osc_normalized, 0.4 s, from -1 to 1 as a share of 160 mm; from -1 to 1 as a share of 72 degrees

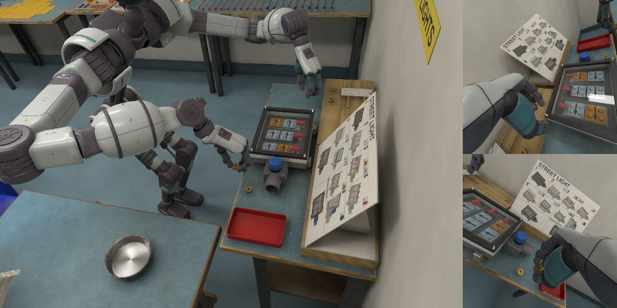R 646 -285 961, 0 1 -100, 99 13 0, 14, tips 21 39 154, 34 73 155, 9 74 154. L 760 141 987, 0 0 -100, -79 62 0, 35, tips 21 -31 153, 34 -86 155, 9 -86 154. Base. Camera 1035 -926 1769, -37 60 -71, 90 42 -12

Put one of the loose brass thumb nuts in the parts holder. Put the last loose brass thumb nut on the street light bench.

[0.000, 0.000, 0.000, 0.000, 0.000, 0.000, 0.99, 0.000, 0.000, 0.000, 0.000, 0.000, 0.000, 0.000, 0.000, 0.000, 0.000, 0.000, 0.000, 0.000, 0.000, 0.000, 0.42, 0.000, 0.000, 0.000, 0.000, 0.000, 0.000, 0.000, 0.000, 0.000, 0.061, -0.238, 0.018]
